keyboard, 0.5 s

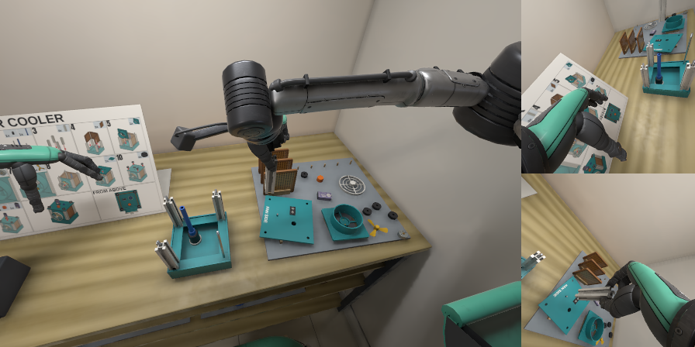R 26 290 330, 33 94 5, -11 -1 99, 5, tips 16 33 124, 16 61 125, 7 45 63, -10 43 56, -22 42 51. L -425 357 303, 14 99 -10, -59 0 -81, 96, tips 15 12 123, 21 -106 124, 4 -106 125, -13 -107 122, -28 -104 102. Base. Head -14 41. Camera 552, 1 70 71, 100 -1 0

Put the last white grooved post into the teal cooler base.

R> a84 r13 s80 q2 x5
